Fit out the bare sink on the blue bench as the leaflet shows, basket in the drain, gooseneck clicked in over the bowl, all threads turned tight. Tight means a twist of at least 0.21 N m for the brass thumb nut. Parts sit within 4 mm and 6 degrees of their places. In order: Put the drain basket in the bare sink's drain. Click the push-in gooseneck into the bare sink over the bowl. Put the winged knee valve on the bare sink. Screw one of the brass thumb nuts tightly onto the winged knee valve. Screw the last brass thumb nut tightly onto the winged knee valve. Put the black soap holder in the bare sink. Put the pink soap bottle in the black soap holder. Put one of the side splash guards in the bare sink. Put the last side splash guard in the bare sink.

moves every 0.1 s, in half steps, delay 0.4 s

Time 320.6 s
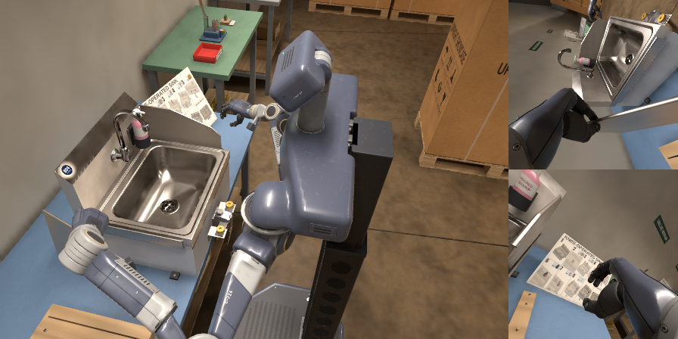C544 R477732565452582531431443544030t515524624i524569625m507569625r490540566l479539559e538744477 L400694393441578520481510402000t513463624i517452624m507455563r490457556l478458551e480684314

L529476572t510460478i508534478e464458523
L519484561e466470524
L509490549e472474522
L502500537
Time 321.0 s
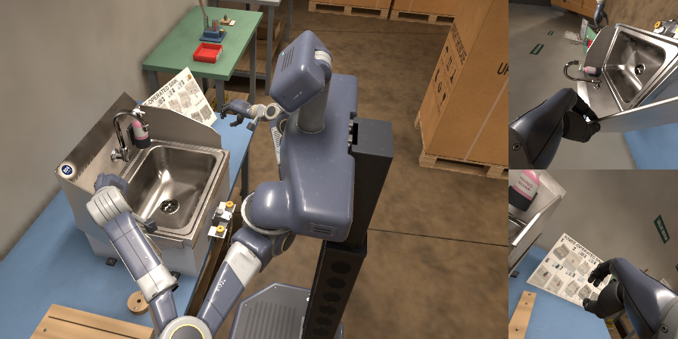C544 R477732565452582531431443544030t515524624i524569625m507569625r490540566l479539559e538744477 L409685413441578520481510402000t513463624i517452624m507455563r490457556l478458551e473673316

L496506527
L490506520
L489508517
L491510514
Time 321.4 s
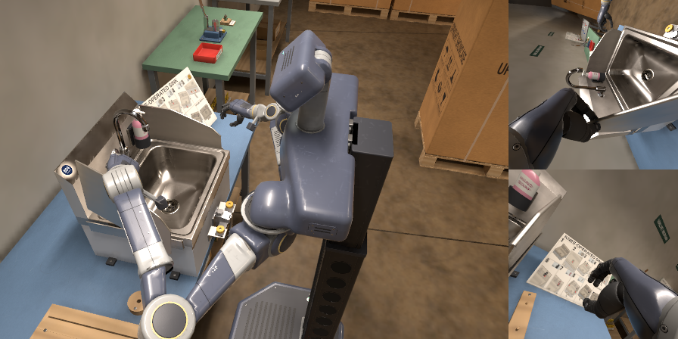C544 R477732565452582531431443544030t515524624i524569625m507569625r490540566l479539559e539744477 L412684426441578520481511402000t514463624i517452625m507455563r490457556l478458551e466665322

L492506512
L494502508
hold
hold
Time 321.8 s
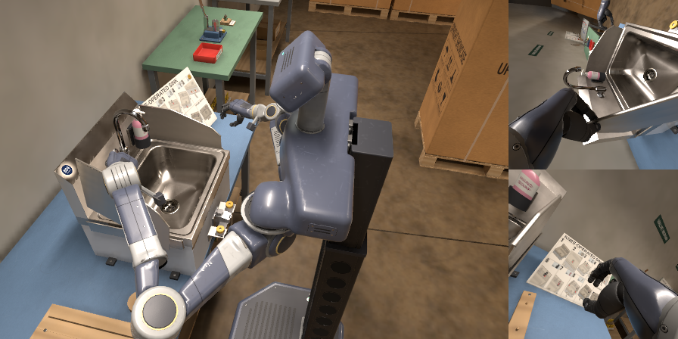C544 R477732565452582531431443544030t515524624i524569625m507569625r490540566l479539559e538745477 L409686431441578520481511402000t514463624i517452625m507455563r490457556l478458551e461665325

hold
hold
hold
L505496498
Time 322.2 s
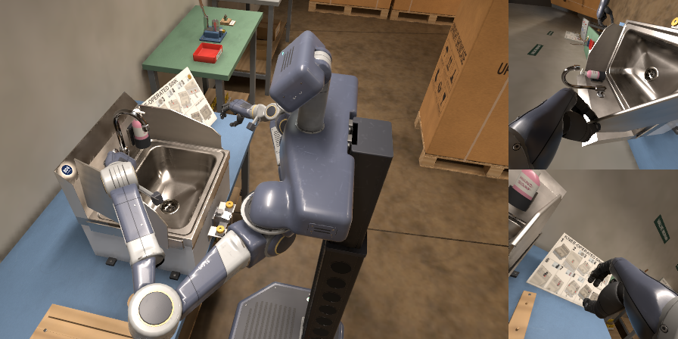C544 R477732565452582531431443544030t515524624i524569625m507569625r490540566l479539559e538745477 L408688432441578520481511402000t514463624i517452625m507455563r490457556l478458551e460666327

hold
Lt511460478i508533479
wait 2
L510496498
L516496494
L516494494500496500500
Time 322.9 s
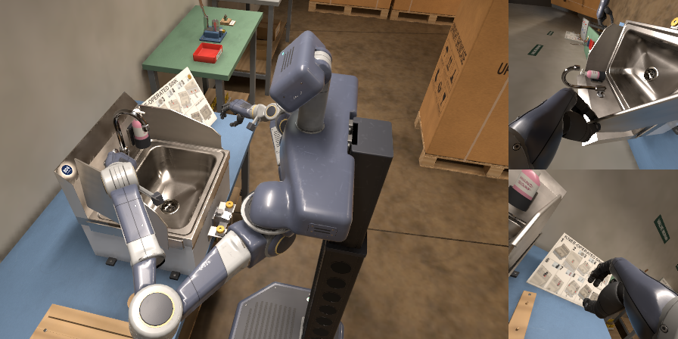C544 R477732565452582531431443544030t515524624i524569625m507569625r490540566l479539559e538745477 L408687432440578520481511402000t514463624i517452625m507455563r490457556l478458551e460666327

L514494498500492500500
L511494501502488501500e506476496
L507494503503484499500e504468500
L505492504503482499500
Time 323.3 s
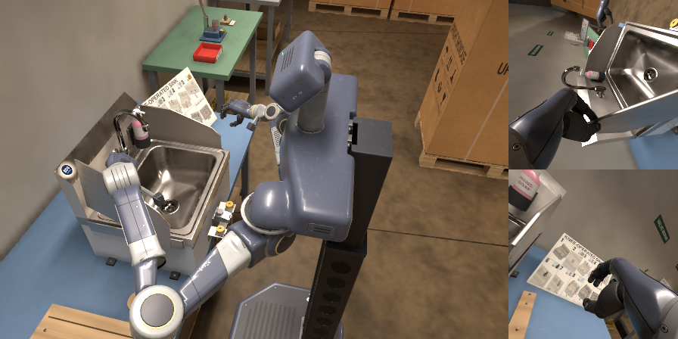C544 R477732565452582531431443544030t515524624i524569625m507569625r490540566l479539559e538745477 L409688431440578520481511402000t514463624i517452625m507455563r490457556l478458551e461666326

L505492504503480499500
L505494504502484501500
L503494504502490501500e493502505
L504494502502494501500
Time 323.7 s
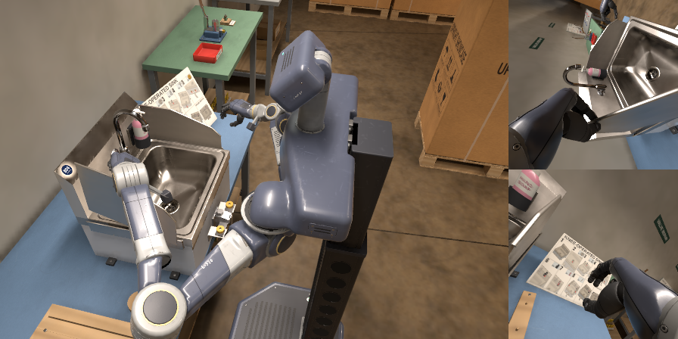C544 R477732565452582531431443544030t515524624i524569625m507569625r490540566l479539559e538744477 L411687431439578516490512401000t514463624i517452625m507455563r490457556l478458551e462661325

hold
Lt511460477
hold
L503496499
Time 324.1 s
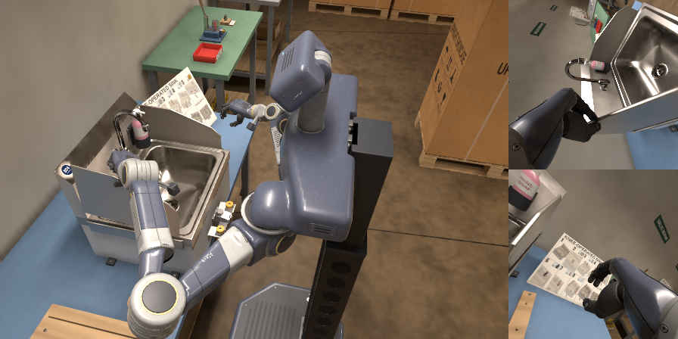C544 R477732565452582531431443544030t515524624i524569625m507569625r490540566l479539559e538745477 L411686432438578510502514401000t515463624i517452625m507455563r490457556l478458551e461657326

L500500500
L497504501
L496504503500502500500
L496502505
